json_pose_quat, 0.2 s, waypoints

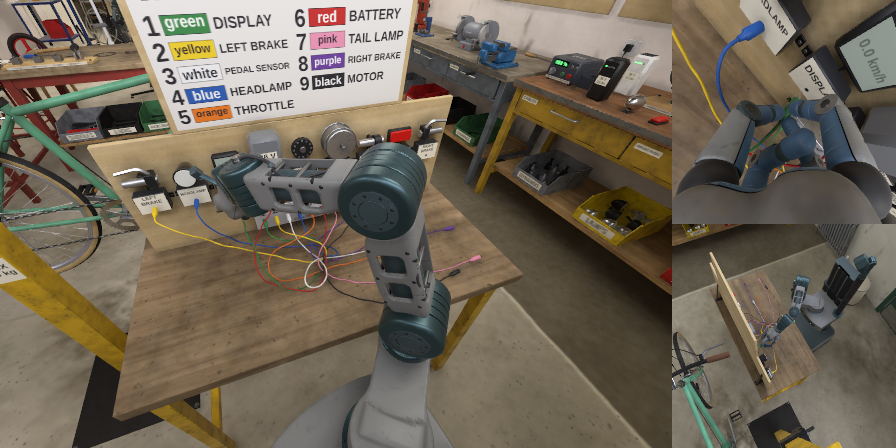R 649 86 191, 68 1 -73, 1 -100 0, 2, tips 0 -12 158, 22 0 158, 0 8 155, 23 0 98. Base. Head -27 43. Camera 13 125 671, 64 -34 -69, -46 -89 0
{"arm": {"position": [0.649, 0.086, 0.191], "rotation": [0.002, -0.931, -0.007, -0.365], "gripper": 0.002, "thumb": [0.000, -0.012, 0.158], "index": [0.022, 0.000, 0.158], "middle": [0.000, 0.008, 0.155], "ring": [0.023, 0.000, 0.098]}, "base": [0.000, 0.000, 0.000], "head": [-0.479, 0.758]}

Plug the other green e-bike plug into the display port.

{"arm": {"position": [0.654, 0.086, 0.191], "rotation": [-0.002, -0.927, 0.001, -0.374], "gripper": 0.001, "thumb": [0.000, -0.008, 0.156], "index": [0.019, 0.000, 0.157], "middle": [0.000, 0.003, 0.152]}, "head": [-0.476, 0.757]}
